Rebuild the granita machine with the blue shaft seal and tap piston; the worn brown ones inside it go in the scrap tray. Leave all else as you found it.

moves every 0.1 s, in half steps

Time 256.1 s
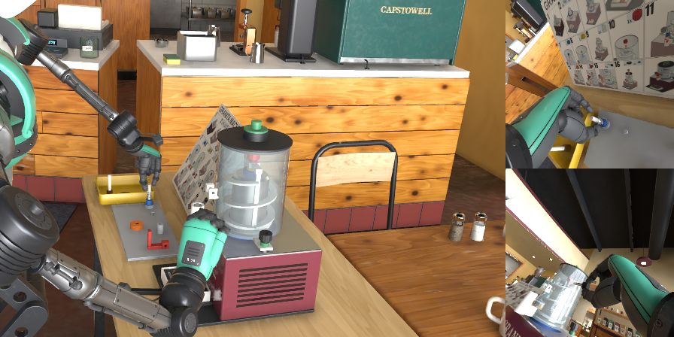C521 R490629511527514595504401514002t515536624i516560625m507545562r490543556l478542551e431594422 L439677669503600498457500410015t515474625i516432626m507457574r490460566l479461560e356582660

hold
L500502500
Lt500495500i500504500
Lt500493500i500506500
Li500506500
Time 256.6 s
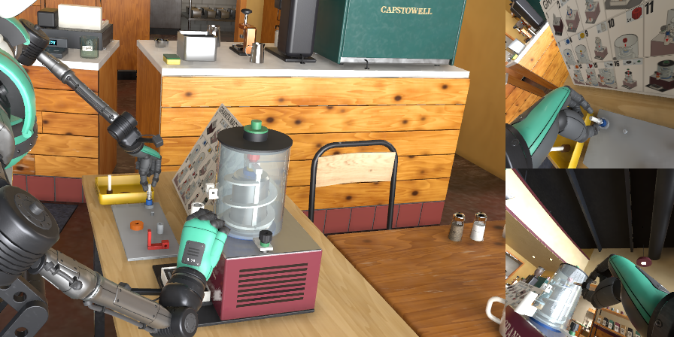C521 R490629511527514595504401514002t515536624i516560625m507545562r490543556l478542551e431594422 L439677669503600498457500410012t515472625i516434626m507457574r490460566l479461560e357582660

Lt500494500i500506500
Lt500494500i500506500
Lt500494500i501506500
Lt500494500i501507500
Lt500497499i501503499
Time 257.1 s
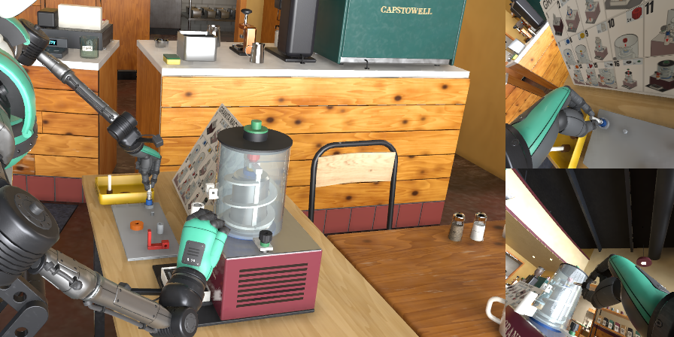C521 R490629511527514595504401514002t515536624i516560625m507545562r490543556l478542551e431594422 L439677669503600498457500410000t515464625i516442626m507457574r490460566l479461560e357582660

Lt500493497i501507497m500500499r500500499l500500499
Lt501491496i501508496m500500497r500500497l500500497
Lt501491497i501509497
Lm500500497r500500497l501500497
Lm500500497r500500497l501499498
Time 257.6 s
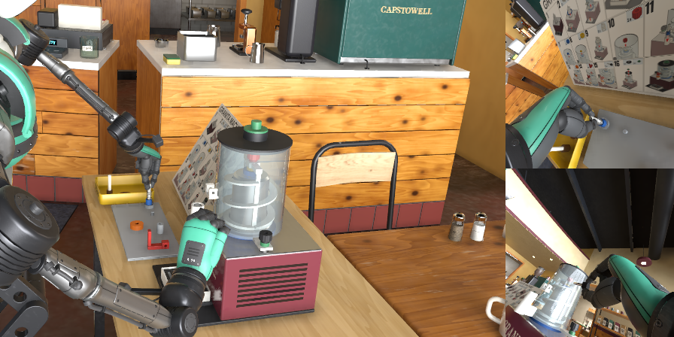C521 R490629511527514595504401514002t515536624i516560625m507545562r490543556l478542551e431594422 L439677669503600498457500410000t515463624i516444626m507457571r491460563l479461557e357582660

Lm500500497l501499498
Lm500500497r500500497l500500498
L500498500
L500490500m500500497r499499498l500500498
L500482500
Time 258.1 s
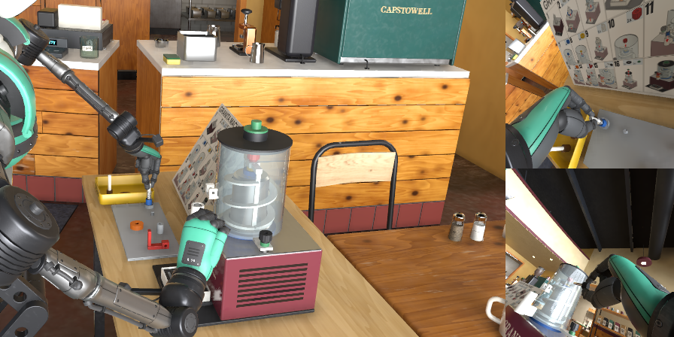C521 R490629511527514595504401514002t515536624i516560625m507545562r490543556l478542551e431594422 L439676669503600498457500410000t515463624i516444626m507456567r490460559l479460554e356582660

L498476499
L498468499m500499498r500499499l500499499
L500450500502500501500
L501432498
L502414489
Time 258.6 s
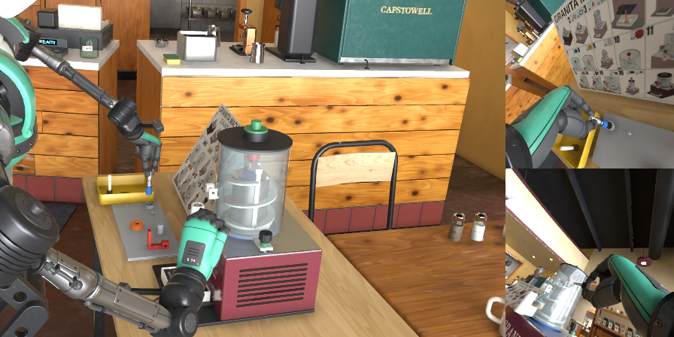C521 R490629511527514595504401514002t515536624i516560625m507545562r490543556l478542551e431594422 L438665668503600499457500410000t515463624i516444626m507455564r490459558l478459552e351579660

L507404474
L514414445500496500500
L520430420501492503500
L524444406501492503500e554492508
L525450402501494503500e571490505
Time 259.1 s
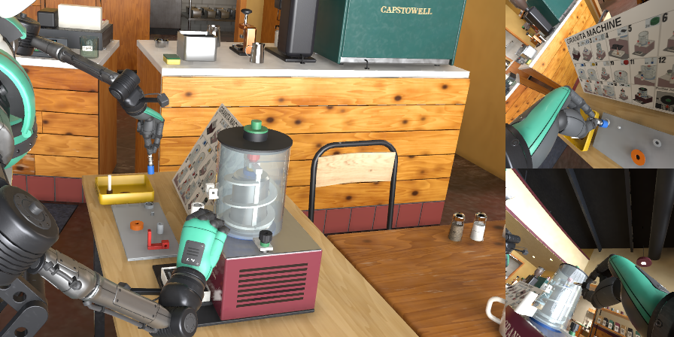C521 R490629511527514595503401513002t515536624i516560625m507545562r490543556l478542551e431594422 L442645655503600499460500408000t515462624i516445625m507455564r490459558l478459552e354577661

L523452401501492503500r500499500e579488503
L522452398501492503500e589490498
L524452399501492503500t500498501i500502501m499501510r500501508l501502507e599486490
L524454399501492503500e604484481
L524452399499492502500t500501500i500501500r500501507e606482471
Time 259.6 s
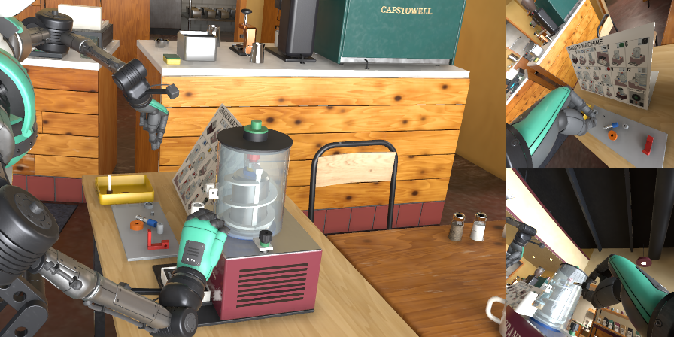C521 R490629511527514595504401514002t515536624i516560625m507545562r490543556l478542551e431594422 L448631626501600500467501405000t515460625i516447626m506457572r490460564l479461557e378573659

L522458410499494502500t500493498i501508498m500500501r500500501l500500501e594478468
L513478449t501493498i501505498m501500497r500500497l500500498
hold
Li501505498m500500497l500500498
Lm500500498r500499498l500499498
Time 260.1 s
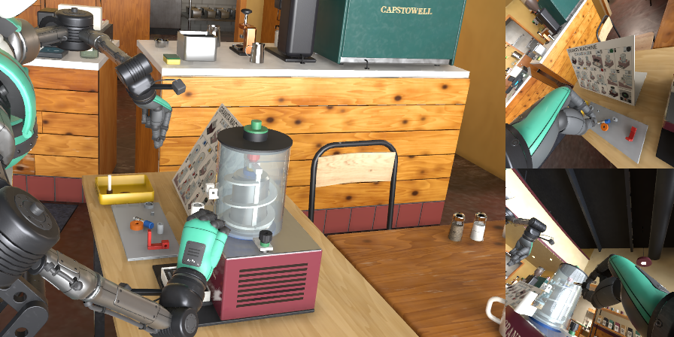C521 R490629511527514595504401514002t515536624i516560625m507545562r490543556l478542551e431594422 L452626614501600500470500405000t515459625i517448625m507456570r490460563l479461557e390570655

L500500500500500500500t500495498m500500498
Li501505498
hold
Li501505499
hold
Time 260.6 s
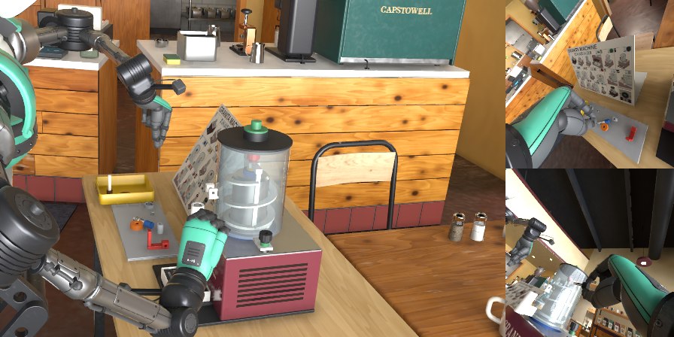C521 R490629511527514595504401513002t515536624i516560625m507545562r490543556l478542551e431594422 L452626614501600500470500405000t515459624i517448625m507456569r490459561l479460555e390570655

Lr500500499
Li501505498
Lt500496499i500504499
Lt500502500i499495501
Lt500518503i498475504m500500501r500500501
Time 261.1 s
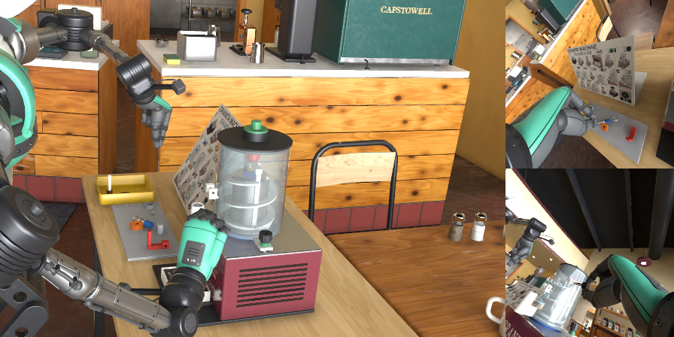C521 R490629511527514595504401514002t515536624i516560625m507545562r490543556l478542551e431594422 L452626614501600500470500405000t514461625i517450625m507456569r490459561l479460555e390570655

Lt499534502i498455501m500500504r500500502l500500501
Lt501541500i499453498m500500505l500500502
Lt501536496i500470496m500500502r500500502l500500503
Lt501522495i500483495m500500502r500500502l500500502
Lt500511497l500500502
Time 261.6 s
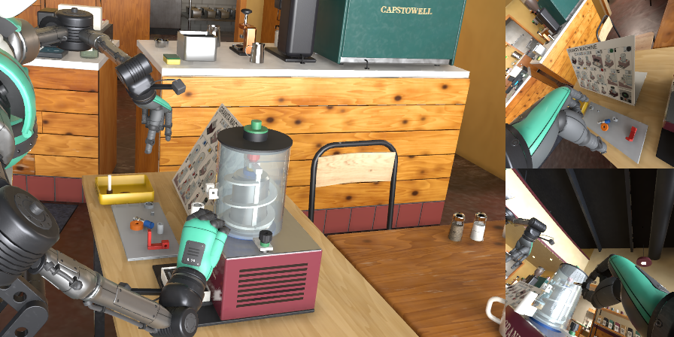C521 R490629511527514595504401514002t515536624i516560625m507545562r490543556l478542551e431594422 L452626614501600500470500405063t515506625i515400625m507457573r490459563l478460558e390570655

Lr500500502
Li500496499
Lt500499500l501501501
Lt500497501i500503501r500501501
L498508503499502497500t500492502i500511502
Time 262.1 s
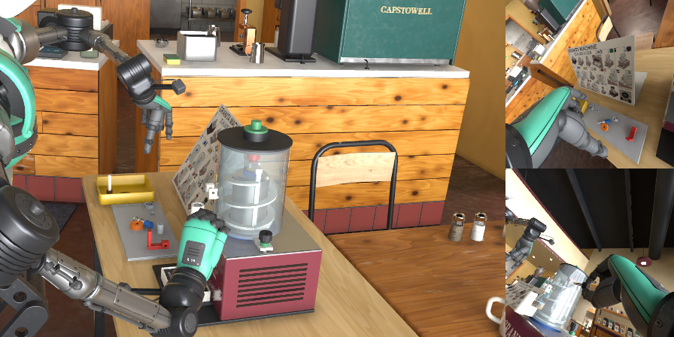C521 R490629511527514595504401514002t515536624i516560625m507545562r490543556l478542551e431594422 L452626614501600500470500405071t515512623i515395624m507457574r490459565l479461560e390570655

L496522510498504496500t500487501i500511501
L494544517495508492500t500486499i500511497
L491564525493512488500t500489496i500510491
L490580531492516486500t500491491i500512484
L489590536492518483500t501488484i501511485
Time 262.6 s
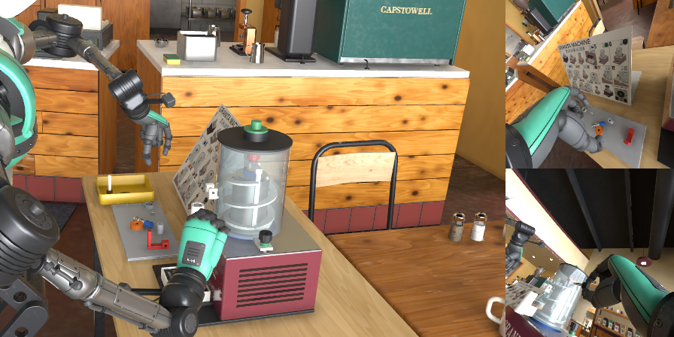C521 R490629511527514595504401514002t515536624i516560625m507545562r490543556l478542551e431594422 L450639619508600495462499408041t515493620i515417617m507457574r490460566l479461560e379576658

L487594535490518482500t501490486i501510491
L487594535490518482500t500489491i501509497e430518510
L488594537490518482500t500491497i500504500
L491594537490518482500t500496499i500504500
L490596534490518482500t500498500i500502500
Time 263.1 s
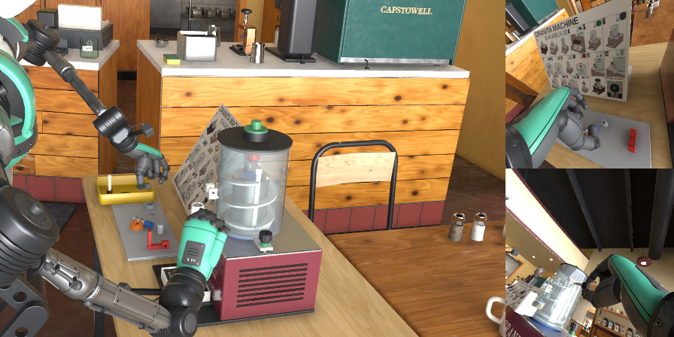C521 R490629511527514595504401514002t515536624i516560625m507545562r490543556l478542551e431594422 L448665629522596485446499416020t516478607i517429608m507457574r490460566l479461560e363582660

L491596530492516483500
L490590520495510490500t500499500
L495578508i500502499e529524495
L499556502t501497499i501504499m500500497r500500498l500500498
L502534501t501499500i500499500m500500501r499500500l500500499
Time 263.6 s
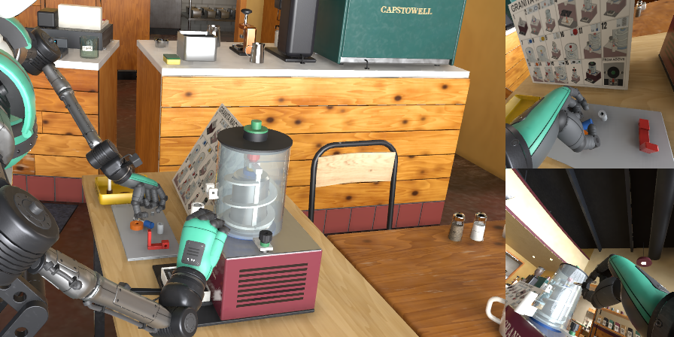C521 R490629511527514595504401514002t515536624i516560625m507545562r490543556l478542551e431594422 L447686633528594479439500420017t516476606i517432607m507457573r490460566l479461559e365588659

L500516500i500498501m500500501l500500501
Lr500500501l500500501
hold
hold
L500508504
